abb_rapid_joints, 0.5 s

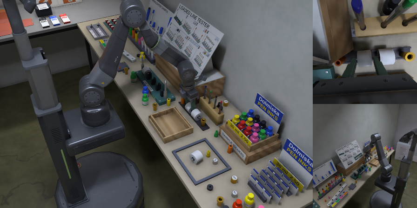R joints 15 37 95 4 38 -18, 516 -181 53, 17 0 -99, 0 -100 0, 46. Torso joints 404. Base. Camera -170 -1174 1088, 33 68 -65, 89 -45 -1
MoveAbsJ [15.1,37.4,95.0,3.8,38.4,-17.7], vmax, fine, tool0;
g_MoveTo 46.3;
Set_torso [404.3];
Set_base [0.0,0.0,0.0];

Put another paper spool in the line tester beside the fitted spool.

MoveAbsJ [15.0,37.3,95.3,3.7,37.7,-17.6], vmax, fine, tool0;
g_MoveTo 43.3;
Set_base [0.0,0.1,0.0];
